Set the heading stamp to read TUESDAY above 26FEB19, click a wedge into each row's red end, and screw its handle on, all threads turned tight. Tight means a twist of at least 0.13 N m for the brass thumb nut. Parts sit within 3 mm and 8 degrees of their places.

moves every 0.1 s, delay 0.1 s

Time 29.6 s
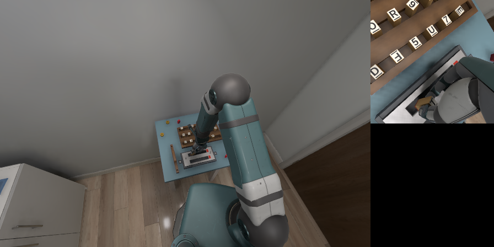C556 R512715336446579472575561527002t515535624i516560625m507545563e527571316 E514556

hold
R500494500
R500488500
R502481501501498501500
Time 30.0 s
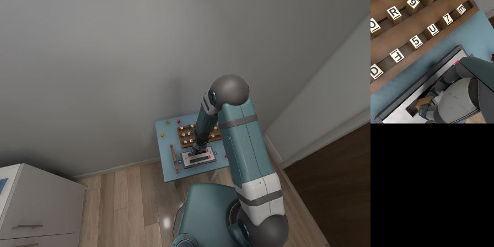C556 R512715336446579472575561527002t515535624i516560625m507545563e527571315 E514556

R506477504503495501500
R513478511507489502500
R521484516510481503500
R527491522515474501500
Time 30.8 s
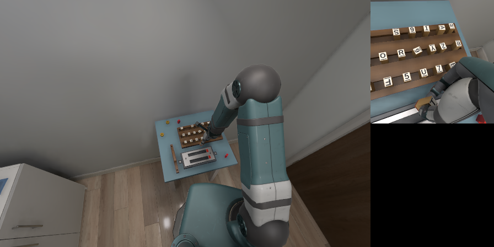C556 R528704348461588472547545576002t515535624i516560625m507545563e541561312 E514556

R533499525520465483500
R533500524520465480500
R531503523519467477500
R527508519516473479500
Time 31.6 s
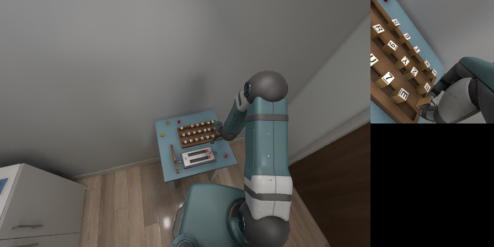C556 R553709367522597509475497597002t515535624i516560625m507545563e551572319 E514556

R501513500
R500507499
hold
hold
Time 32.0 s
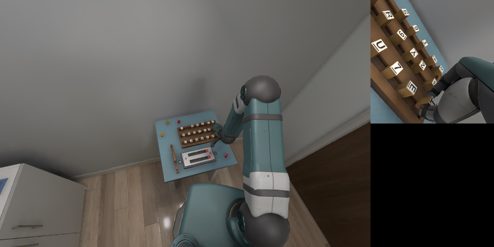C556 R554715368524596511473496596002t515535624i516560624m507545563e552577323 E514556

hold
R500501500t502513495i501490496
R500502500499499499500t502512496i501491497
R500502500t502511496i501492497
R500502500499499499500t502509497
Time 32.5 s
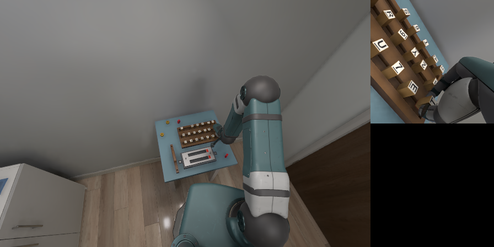C556 R554716368525596511472496596002t515536624i516561625m507545563e552578323 E514556

R499503501i501492498
R499503501i501491498
R500503499t501508498
R501502498
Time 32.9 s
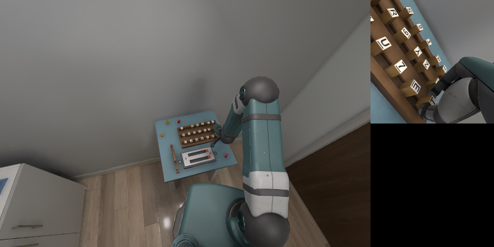C556 R553717368525596510471497596002t516536624i515561625m507545563e552579323 E514556

R501503499
R500503501i501492497
R499503501
hold
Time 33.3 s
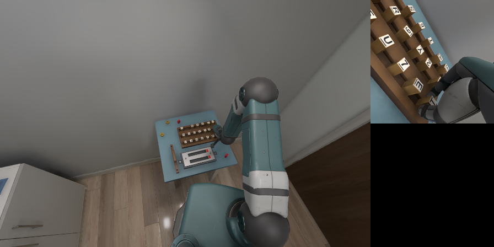C556 R554718368525596510471497596002t516535624i516561625m507545562e552580324 E514556

Rt500508497
hold
hold
Rt501504499i501496499
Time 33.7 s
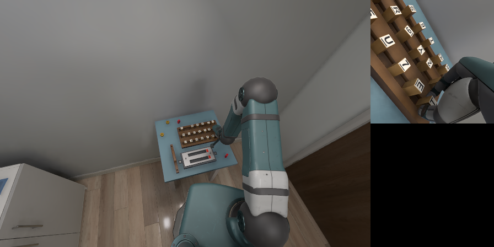C556 R553718368525596510471497596002t516535624i516561625m507545562e552580324 E514556

Rt501500500i500501500
Rt501498500i500502500
Rt500496500i500504500
Rt500489500i500508500m500500502
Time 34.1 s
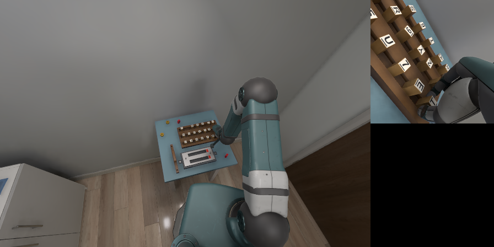C556 R553718368525596510471497596005t516534624i516562625m507545562e552580324 E514556

Rt499490500i499509500m500497504
Ri499505500m500499506
Rm500500506
Rm500500506
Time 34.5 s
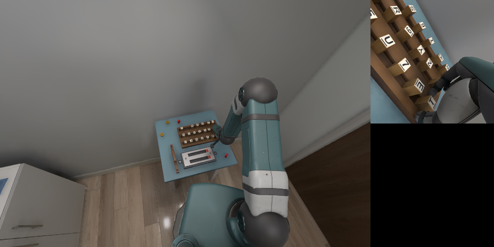C556 R553718368525596510471497596017t515524624i515571625m507543566e552580324 E514556

Rm499500506
Rm499500502
R500499500i500500501m500500502
R501497501498501501500m500501502
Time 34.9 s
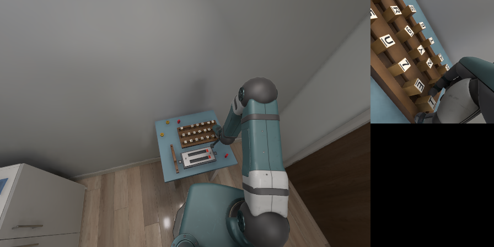C556 R553718368525596510471497596018t515523624i515570625m506543573e552580324 E514556

R502495502493503503500
R502494503488505504500
R502494504486507505500
R502495504488507504500
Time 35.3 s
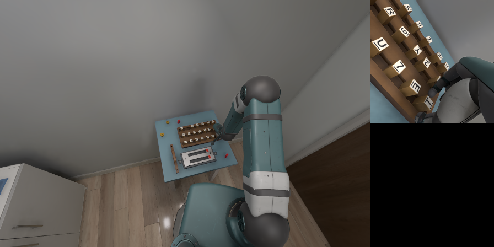C556 R554717368522597500475505597019t515523624i515571626m506544574e552577322 E514556

R502496503493504502500
R501498501497501501500
hold
R500500500500500500500
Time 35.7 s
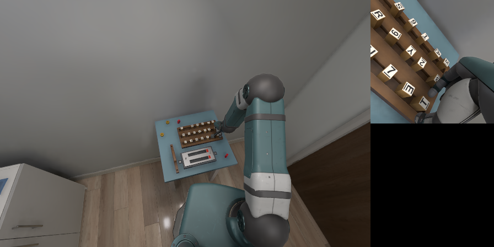C556 R554715369518598487481516597019t515523624i515571626m506544574e553575321 E514556

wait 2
R500502499t500504501i500493500
R499505499
R499506500t500504500i501493499
R499505501t500505500i501493500
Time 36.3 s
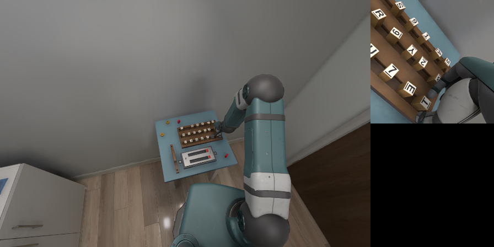C556 R554716369518598487481516597015t515525625i515566626m506544574e553576322 E514556

Rt500505500i501494500
Ri500495500
R500500500t500505500i501493500
Rt499503500i500495500
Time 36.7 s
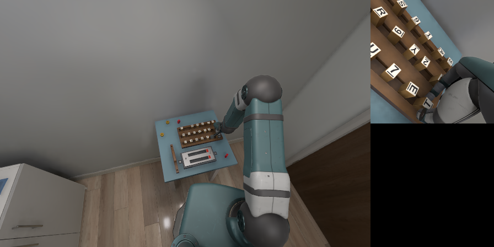C556 R554718369518598487481516597006t515530625i516559626m506544575e552577322 E514556

R500498500t500507498i501493498m500500499
R500495500t501513496i502488495m500500497
R500487500t502518493i503483492
R499478499t502517494m500500497
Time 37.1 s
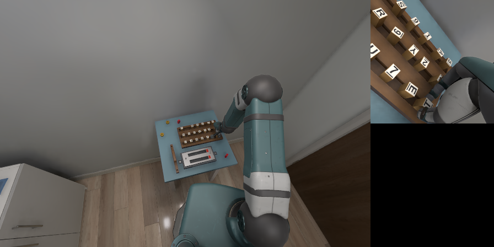C556 R554717369518598487481516597004t515532625i516557626m506544574e552576322 E514556

R497473497499502502500t502518494i503482493m500500497
R495474495497506504500m500500497
R489481491494513508500m500500497
R481489486491521512500
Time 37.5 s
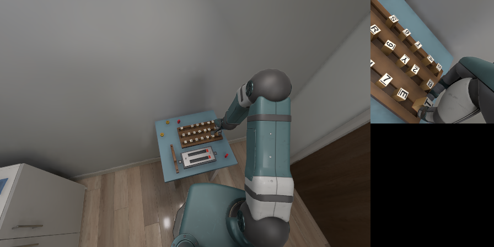C556 R552706368515598485484517597003t515533624i516557626m506544570e552567317 E514556

R473496479488529515500m500500497
R469500475485535515500
R466502472484538514500
R465501472484539511500m500500497
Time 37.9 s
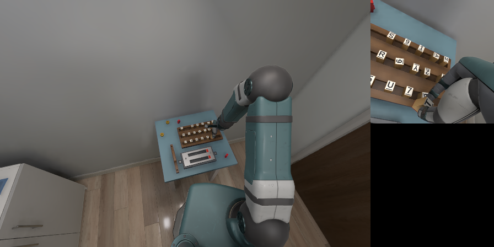C556 R541704359486594469518533593003t515533624i516557626m506544567e547564314 E514556

R464501471483538508500
R463501470483537504500
R464501471484535501500m500501498
R467501473486532498500
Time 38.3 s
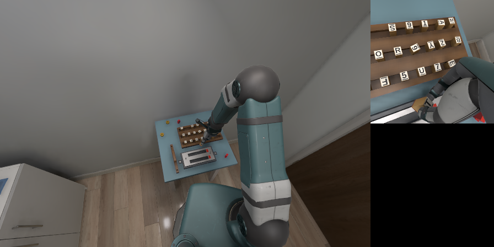C556 R525704346456582465557556560003t515533624i516557626m506545564e539563312 E514556

R473505478489525496500
R480509484492518496500
R489514492495510497500
R496517496498504499500
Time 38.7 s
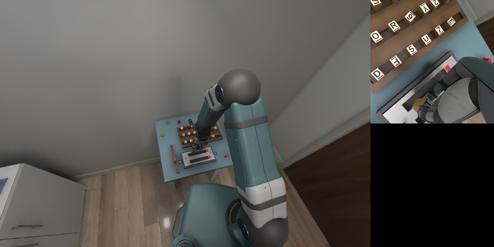C556 R512706337446579470576561524003t515533624i516557626m506546563e529564311 E514556

R500515499
R501512500
hold
R500502500
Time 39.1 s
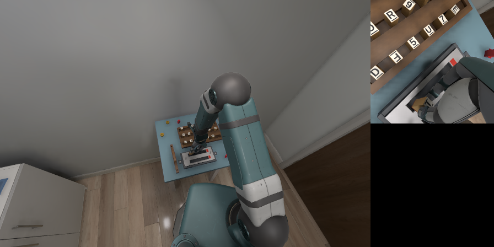C556 R511712336446579471577560520003t515533624i516557626m506546563e527569315 E514556

R500500500
hold
R500500500500501500500t502515495i503483493
R500500500500502500500t502513497i503485495
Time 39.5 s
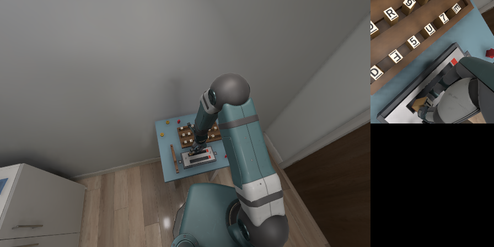C556 R511713336446579471577560520003t515533624i516557626m506546563e527570315 E514556

R500501500499502499500t502511497i502487495
R500502499499502499500t502510497i502488496
R500503499499503499500t501510497i501490496
R500507500t501509498i502490497
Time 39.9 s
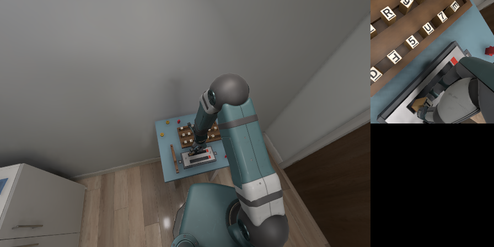C556 R511713336446579472578560517004t516532624i516557626m506546563e527570315 E514556

R500510500i502491497
R500509500t501508498i501491497
R499506500
R497503499500499500500
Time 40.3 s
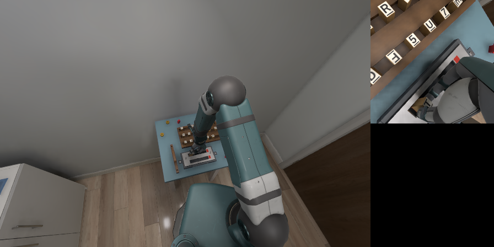C556 R511717336446579472579559516004t515532625i516557626m506546563e526573317 E514556

R495501498500498500500i501492497m500499501
R495499499
R496499499500499500500
hold
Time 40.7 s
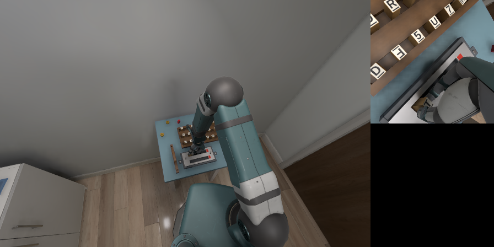C556 R509717335446579471579559517004t515532625i516558626m506545564e525574317 E514556

hold
hold
R498499500t501504499i501496499
R497498500500499500500t500499500i500499500
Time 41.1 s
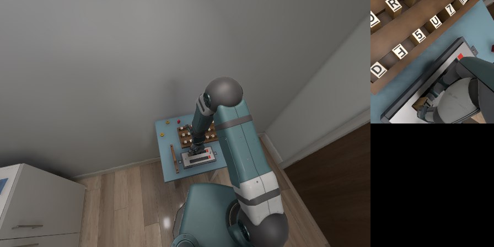C556 R509717335446579471578559517004t516532625i516558626m506545564e524574317 E514556

R497498499t500498500i500502500
R497498499500499500500t500496500i500503500
R498497499500499500500t500490500i500511499m500500502
R498495500t500487499i500515498m500498504
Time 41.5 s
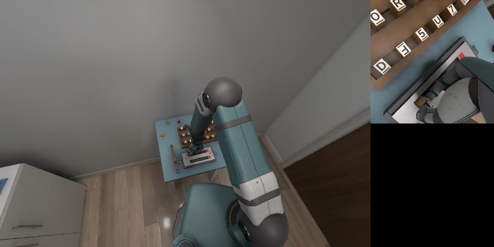C556 R507716335447579470578559519009t516529625i516562626m506545564e523573316 E514556

R499488500t499492500i499512499m500499507
R501481501500499500500t499498500i499505500m500499507
R504476504502494502500m500500506
R507476509505488504500t500502500i500498501
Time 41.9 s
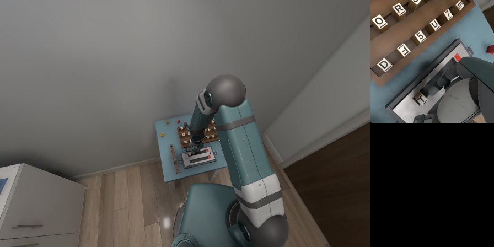C556 R507710335447579469578560520024t515520625i515574625m506543571e524569313 E514556

R510483515510480505500
R513491520514472505500i500499500m500501501
R516496523517466504500
R517497526519462501500
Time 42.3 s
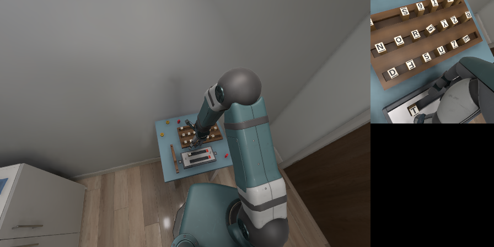C556 R512704342453581465561559554022t515521625i515573626m507543574e530563311 E514556

R517498525521460497500
R517499524522460494500
R517499524522460490500
R515500522522462487500
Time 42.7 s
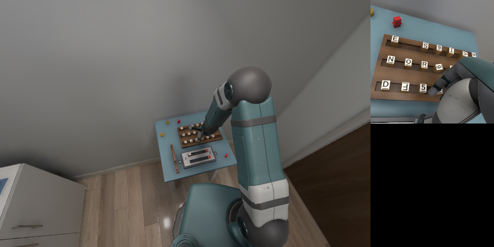C556 R520704353478593471519533592022t515521625i515573625m507544574e535562312 E514556

R513505518519468487500
R511510514516474487500
R507515510511483491500
R504517505506491495500
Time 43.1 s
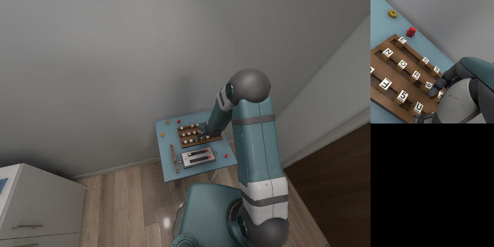C556 R526707361505600493480508598022t515521625i515573625m507544574e537566315 E514556

R502514502
R501510500501499499500
hold
R500502500
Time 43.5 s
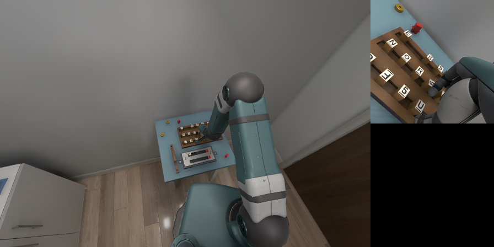C556 R527712362508600496475506597022t515521625i515573625m507544574e537571318 E514556

hold
hold
R500503500t500505500i500495500
R500507500
R500511500t500505500i500495500
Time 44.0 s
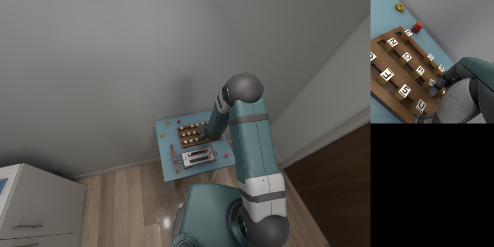C556 R527713362508600496475505597021t515522625i515572625m507544574e537572319 E514556

R500512499t500505500i500495500
R500508499t500505500i500495500
R500504500t500505500i500495500
Rt500505500i500494500
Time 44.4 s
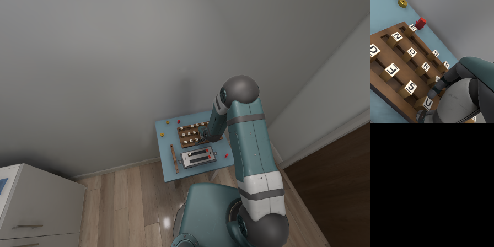C556 R527717362508600496475506597012t515528625i515566626m507544574e536576321 E514556

Rt500504500i501494500
R500498500t500505500i501494500
R500495499t500504499i501496499
R500487499t501511496i502490496m500500498
